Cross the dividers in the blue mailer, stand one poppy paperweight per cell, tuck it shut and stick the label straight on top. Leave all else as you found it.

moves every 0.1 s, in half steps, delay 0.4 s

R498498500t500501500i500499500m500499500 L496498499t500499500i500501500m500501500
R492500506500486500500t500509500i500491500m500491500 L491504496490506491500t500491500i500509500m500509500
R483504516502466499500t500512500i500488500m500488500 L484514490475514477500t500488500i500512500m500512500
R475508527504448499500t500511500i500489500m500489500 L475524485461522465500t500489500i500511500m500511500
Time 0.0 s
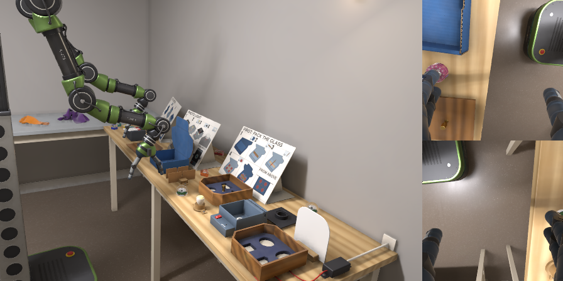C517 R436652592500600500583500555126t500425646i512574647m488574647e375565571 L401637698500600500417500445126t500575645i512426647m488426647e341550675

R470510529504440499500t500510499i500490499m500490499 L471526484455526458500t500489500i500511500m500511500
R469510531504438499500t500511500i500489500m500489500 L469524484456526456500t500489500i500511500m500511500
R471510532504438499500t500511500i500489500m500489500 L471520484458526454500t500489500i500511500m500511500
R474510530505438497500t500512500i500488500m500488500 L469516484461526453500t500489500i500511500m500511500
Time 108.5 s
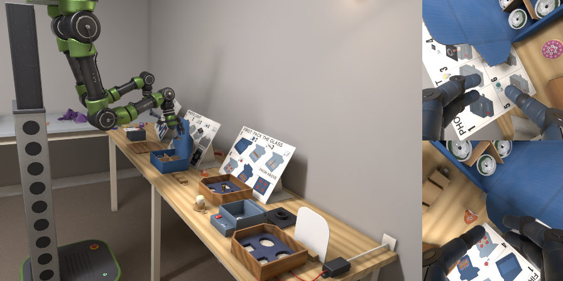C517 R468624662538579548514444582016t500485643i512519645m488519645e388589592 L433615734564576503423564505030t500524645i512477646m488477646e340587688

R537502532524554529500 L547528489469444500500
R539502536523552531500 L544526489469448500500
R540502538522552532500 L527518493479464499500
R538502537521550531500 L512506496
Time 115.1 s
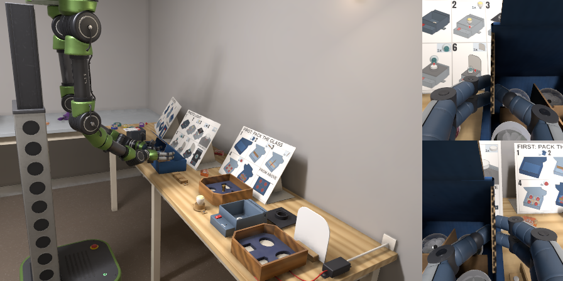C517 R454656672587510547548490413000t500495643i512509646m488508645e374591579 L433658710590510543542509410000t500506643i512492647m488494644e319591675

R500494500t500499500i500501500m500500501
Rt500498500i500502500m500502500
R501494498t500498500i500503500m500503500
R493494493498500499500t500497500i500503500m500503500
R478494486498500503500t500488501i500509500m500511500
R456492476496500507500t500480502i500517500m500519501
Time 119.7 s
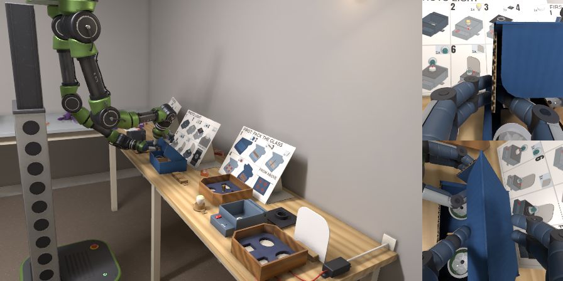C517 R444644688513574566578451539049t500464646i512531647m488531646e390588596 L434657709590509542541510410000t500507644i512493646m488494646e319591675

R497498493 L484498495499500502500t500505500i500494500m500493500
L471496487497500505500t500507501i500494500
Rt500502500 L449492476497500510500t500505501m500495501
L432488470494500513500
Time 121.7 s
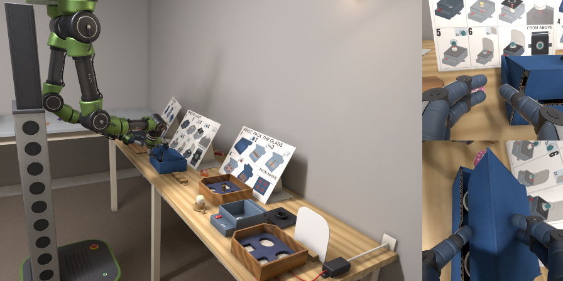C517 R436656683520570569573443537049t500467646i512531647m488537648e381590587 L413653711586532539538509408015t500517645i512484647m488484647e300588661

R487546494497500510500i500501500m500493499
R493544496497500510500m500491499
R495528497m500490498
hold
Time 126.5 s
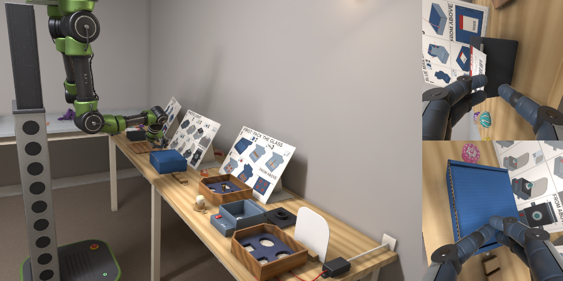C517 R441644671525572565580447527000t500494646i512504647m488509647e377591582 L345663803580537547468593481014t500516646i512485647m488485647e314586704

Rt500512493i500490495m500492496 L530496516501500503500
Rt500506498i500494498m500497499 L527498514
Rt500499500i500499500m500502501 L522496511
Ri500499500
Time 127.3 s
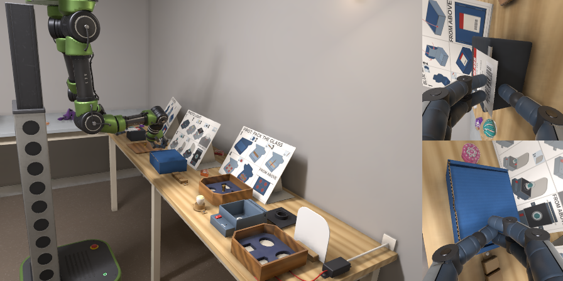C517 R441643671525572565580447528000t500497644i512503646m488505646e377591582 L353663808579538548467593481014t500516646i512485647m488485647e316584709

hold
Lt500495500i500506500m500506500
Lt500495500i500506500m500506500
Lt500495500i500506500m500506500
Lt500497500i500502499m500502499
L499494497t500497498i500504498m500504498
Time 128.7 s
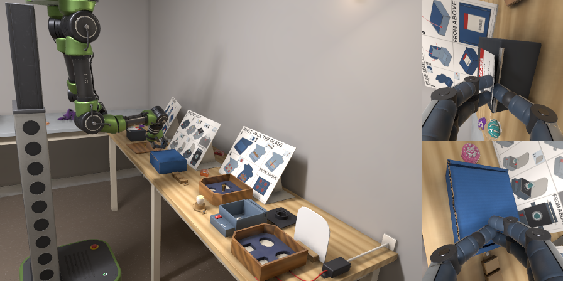C517 R442644671525572565580447528000t500496644i512504646m488506646e377591582 L354658809579538548467592481000t500507645i512493646m488493647e316585706

L501466498
hold
hold
hold
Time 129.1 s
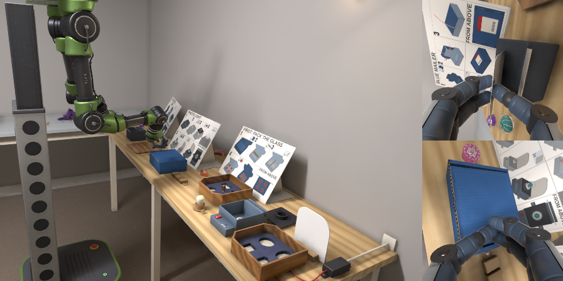C517 R441643671525572565580447527000t500496644i512504646m488506646e377591582 L353644809579538548467592481000t500507644i512494646m488494646e316587701

R512486500498478492500 L518492471500500500500
R524472503495456485500 L539488444499502502500
R535464505494440480500 L560484417
R535462505494436480500 L569482406499502502500
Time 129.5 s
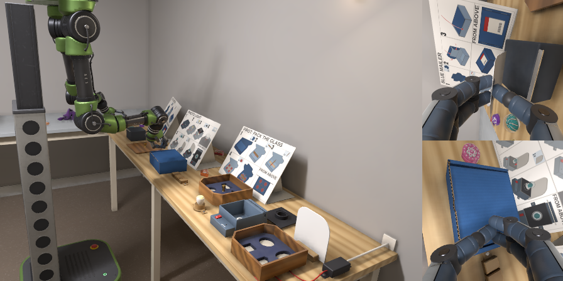C517 R441643671525572565580447528000t500496644i512504646m488506646e377591582 L354642808579538548467593481000t500507644i512494646m488494646e316587700

R534462506494434480500 L571480398499502502500
R534460506493436481500 L572480397498502503500
R533460508491436480500 L572480397
R533462508492436479500 L571480398499502502500
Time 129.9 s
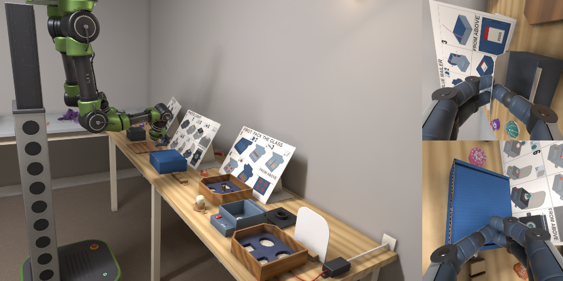C517 R445640672516572568568442545000t500496644i512504646m488506646e382590586 L359641801579539547466592480000t500507644i512494646m488494646e318589692

R531462510492436479500 L571480398499504502500
R533462508494436480500 L571480398499504502500
R533460508494436480500 L571482398499504502500
R533460508492434479500 L571482398499502502500
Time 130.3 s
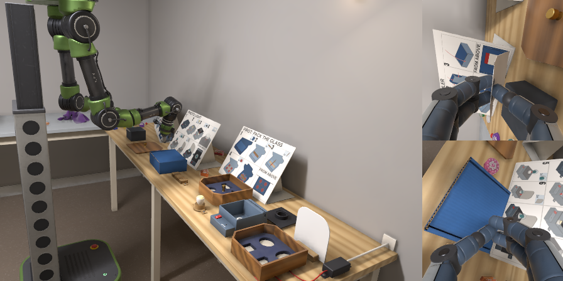C517 R451633673497574567537438570000t500496644i512504646m488506646e392588594 L373637782578541546464591479000t500507644i512494646m488494646e317591676

R531460510492434479500 L571480398497502501500
R530460512492436479500 L571480398496504502500
R530460512494436480500 L571480398
R529462510494440480500 L573480399499504502500
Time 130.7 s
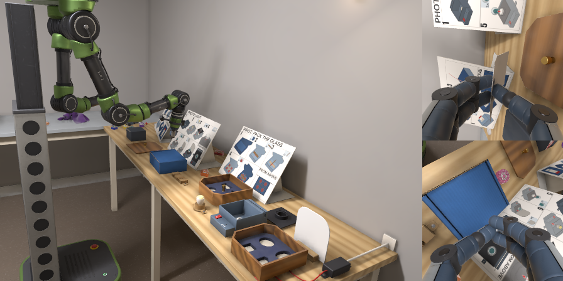C517 R456626675481578560498439579000t500496644i512504646m488506646e401584601 L386634764578543545462590479000t500507644i512494646m488494646e312590665

R518474504494458487500 L571482398499502502500
R506488501497480493500 L571482398498504503500
R501496498 L571480398
L573480399496504502500
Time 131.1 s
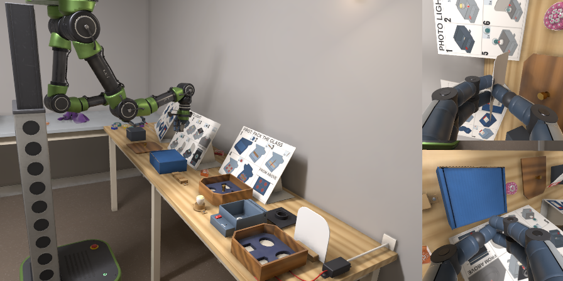C517 R462619677469584545458446573000t500496644i512504646m488506646e408580609 L400631746578545543460589478000t500507644i512494646m488494646e305589661

L571482398
L573482399498504503500
L573482399498504503500
L573480399
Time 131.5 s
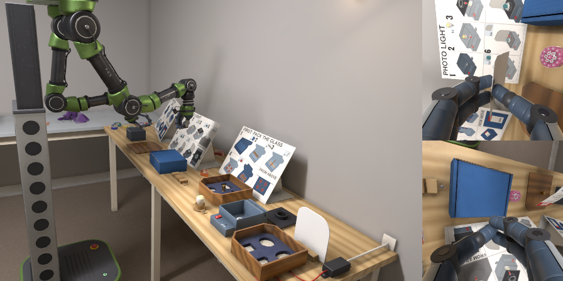C517 R465616678467587537442450565000t500496644i512504646m488506646e410577612 L413628728577547542458588478000t500507644i512494646m488494646e302589666

L571480398496502502500
L570480400498502503500
L566482407498504503500
L556484419
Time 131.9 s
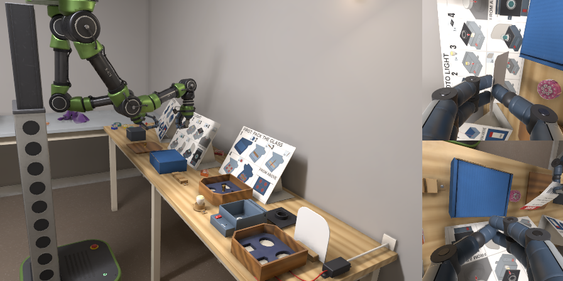C517 R465616678467587537442450565000t500496644i512504646m488506646e410577612 L429624707577550540456587477000t500507644i512494646m488494646e310591673

L534490448497502501500
L515494476
R496498500
hold
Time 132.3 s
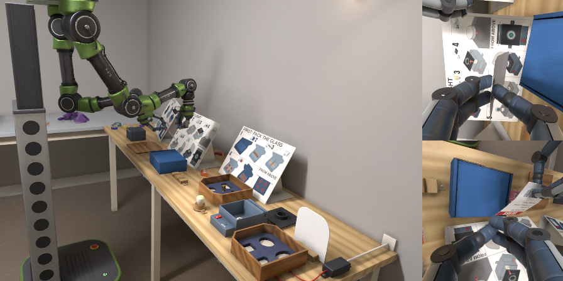C517 R465616678467587537442450565000t500496644i512504646m488506646e410578612 L440621691576551540454586477000t500507644i512494646m488494646e320591674

hold
hold
hold
hold
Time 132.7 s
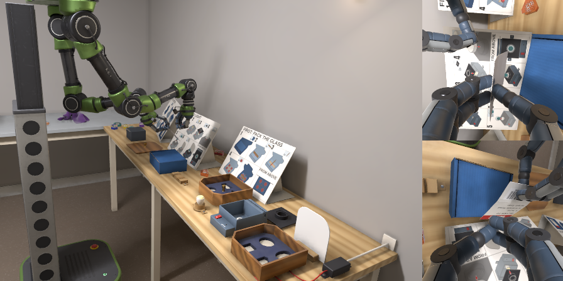C517 R465616677467587537442450565000t500496644i512504646m488506646e410578612 L445620685576552539454586476000t500507644i512494646m488494646e325590673

hold
L497498501
hold
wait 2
R498500499i500498499 L498500499
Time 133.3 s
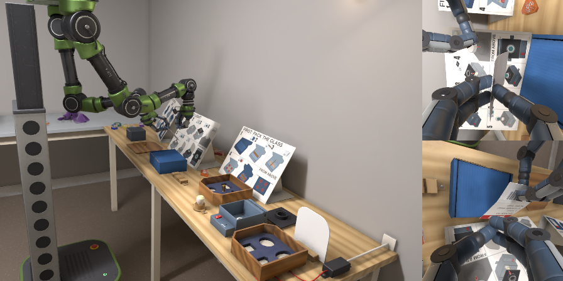C517 R465616677467587537442450565000t500496644i512504646m488506646e410578612 L445620685577552538454586476000t500507644i512494646m488494646e325590673

R498508499e502508501 L498510499e503510499
R498524499e502526501 L498526499e503526499
R498542499e502542501 L498544499t500493497i500508496e503542499
R498554499e500550500 L498554499e503550499
R498558499e500550500 L498556499e502550501
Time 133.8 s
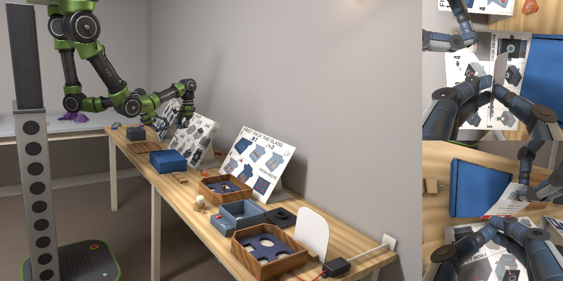C517 R465616677467587537442450565000t500496644i512504646m488506646e410578612 L445620685577552538454586476000t500507644i512494646m488494646e325590673

R498554499e500548500 L498552499e502548501
R497538501e503546502 L498540499e504548500
R497520501e503530502 Le504534500
hold
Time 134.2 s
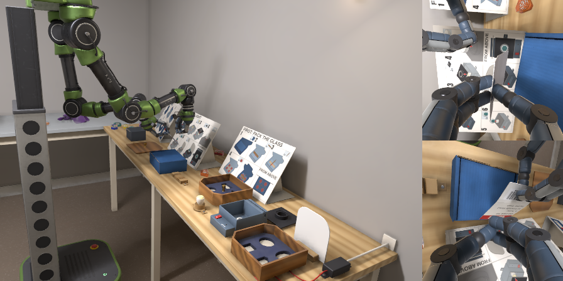C517 R465625677467587537442450565000t500496644i512504646m488506646e410584612 L445629685577552538454586476000t500507644i512494646m488494646e325597673

hold
hold
hold
R489528514 L496524500
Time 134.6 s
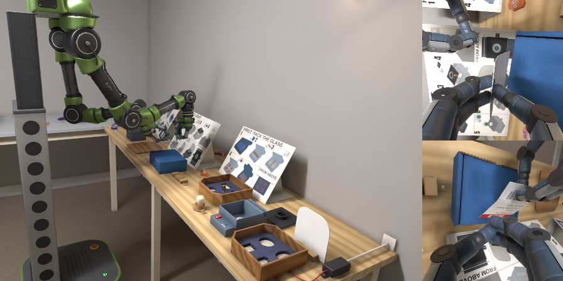C517 R465631678467587537442450565000t500496644i512504646m488506646e410592612 L445635685577552538454586476000t500507644i512494646m488494646e325605673

R479558531 L494546499500498500500
R468584548 L491558499
R466594556 L490552497
R465592554 L487546494
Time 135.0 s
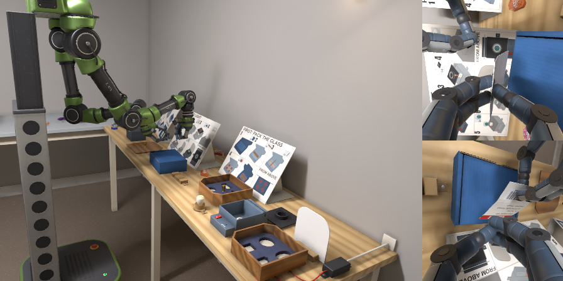C517 R465631678467587537442450565000t500496644i512504646m488506646e410592612 L445635685577552538454586476000t500507644i512494646m488494646e325605673

R469580547501502498500 L484540492
R481552528 L482534491
R490522513 L482532491
L484530492
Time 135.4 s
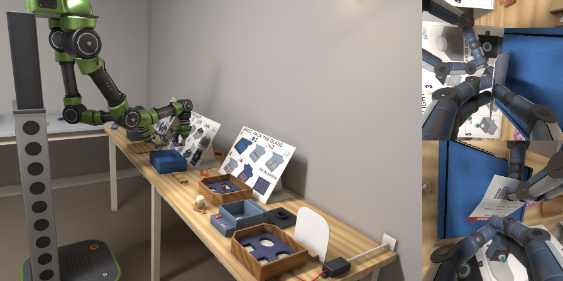C517 R459647687466587537442450565000t500496644i512504646m488506646e408592614 L444645685576552539454586476000t500507644i512494646m488494646e324606673

L485530493
L487530494
L491528495
L493518496
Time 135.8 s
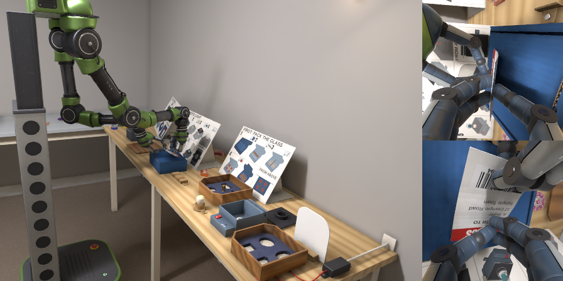C517 R456656692467587537443450565000t500496644i512504646m488506646e408591617 L441652683576552539454586476000t500507644i512494646m488494646e321606673

hold
hold
Ri500499500 L498500499
hold
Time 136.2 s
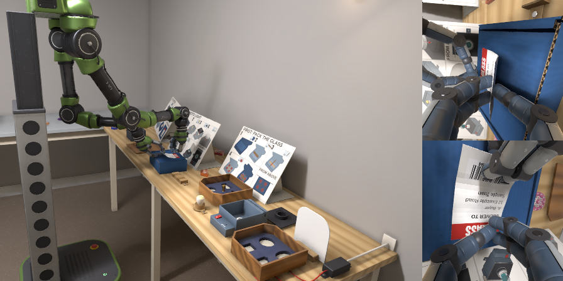C517 R456656692467587538443450565000t500496644i512504646m488506646e407591617 L439658683576552539454586476000t500507644i512494646m488494646e319606674

R498500499
R498506499i500499499 L501502498
R500514500 L504504498
R500518500
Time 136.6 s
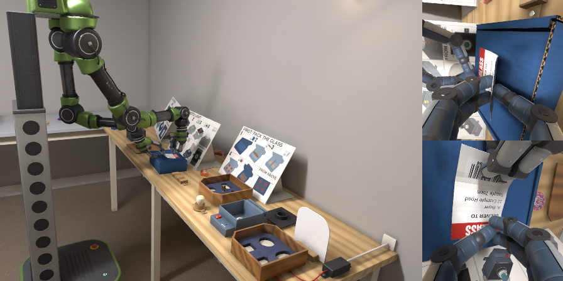C517 R456656692467587538443450565000t500496644i512504646m488506646e407591617 L439658683576552539454586476000t500507644i512494646m488494646e319606674

R500520500 L502500497501500498500
R498520499
R498520499
R498518499 L499498497500500500500
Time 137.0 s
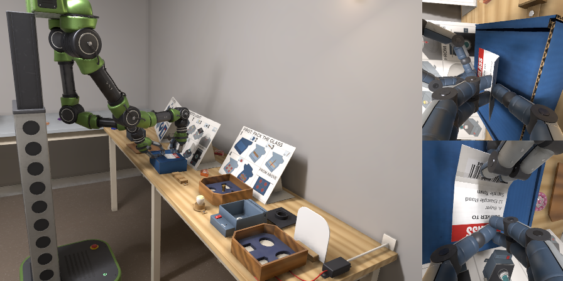C517 R456657692467587538443450565000t500496644i512504646m488506646e408591617 L439658683576552539454585476000t500507644i512494646m488494646e319606674

R498518496
Rt500510495i500489495m500491496
R497512498t500518488i500480489m500482490 L500500500
Rt500516491i500481491m500484492
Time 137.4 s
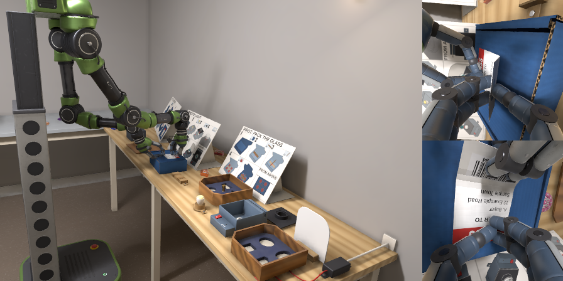C517 R456661692467587538443450565000t500497644i512504646m488506646e408591618 L439658682576551539455586476000t500507644i512494646m488494646e319606674

Rt500511495i500485494m500489495
Rt500505498i500488496m500492497
Rt500502500i500491498m500496498 Lt500495498i500506498m500506498
Rt500499501i500493499m500498499 L498498499t500498499i500502499m500502499
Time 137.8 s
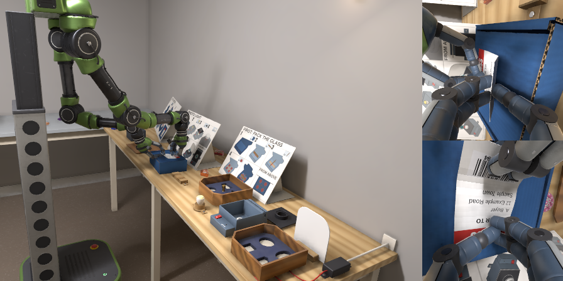C517 R456661692467586538442450564000t500502641i512504645m488505645e408590618 L439658682576551539455586476000t500507644i512494646m488494646e320606673

Rm500498499 L498496499t500501500i500499500m500499500
Ri500493498 L497494498t500502500i500498500m500498500
L497494498t500503500i500497500m500496500
L497496498t500505500i500495500m500495500
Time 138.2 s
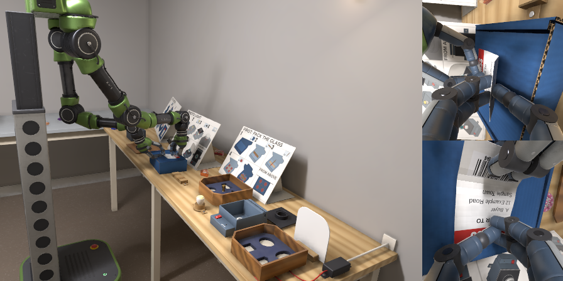C517 R457661692467586538443450564000t500501642i512505646m488506646e409590618 L439658682576551539454586476000t500507644i512494646m488494647e320606673

L497498498t500509500i500493500m500492500
L495498497t500509500i500494500
L493498496t500508500
L490500494
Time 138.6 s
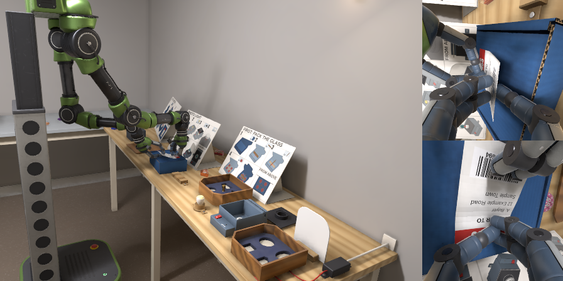C517 R457661692467586538443450565000t500501643i512505647m488506646e409590618 L439658682576551539455586476003t500511645i512491646m488490647e319606674

Lt500505501i500499500
L487502494i500499500
L487502494
L487504494
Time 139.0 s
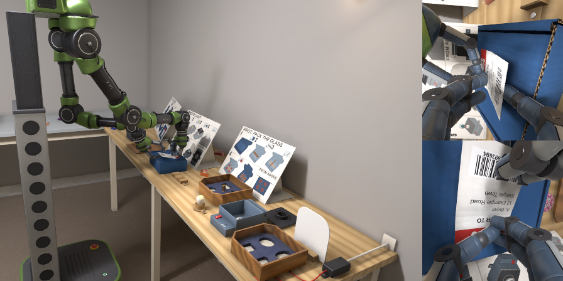C517 R457661692467586538443449565000t500501643i512505647m488506646e409590618 L439657682576551539455586476016t500518645i512485646m488484647e319606674

L485504493t500503500
L485504493t500502500
L485504493
L485504493
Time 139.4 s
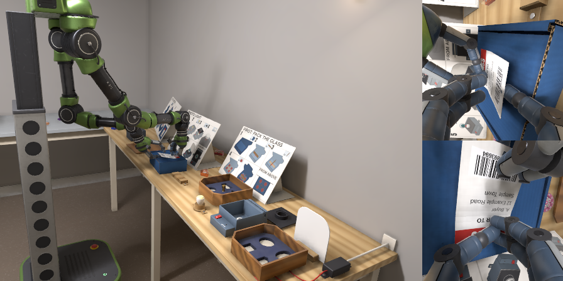C517 R457661692467586538443449565000t500501643i512505647m488506646e409590618 L439657682577551539455586476018t500519646i512484646m488484647e318606674

L485504493
L484504492
Lt500502500
L484502492
